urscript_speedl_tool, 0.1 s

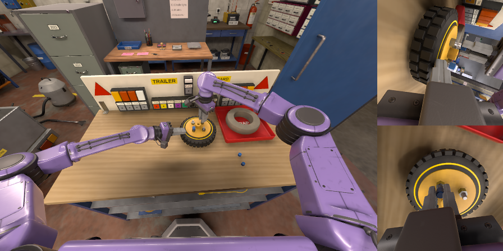R 76 473 476, 0 100 0, 55 0 -83, 15. L -30 501 414, 85 36 39, 33 -93 15, 0. Base. Head -1 48. Camera 568, 0 74 67, 100 0 0

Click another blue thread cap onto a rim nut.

speedl(in_tool([0.002, -0.001, 0.017, 0.00, 0.00, 0.00]), a=5) # right
rq_move(187) # right
speedl(in_tool([0.000, 0.000, 0.000, 0.00, 0.00, 0.00]), a=5) # left
rq_move(255) # left
set_base([0.000, 0.000, 0.00])
set_head([0.00, 0.00])
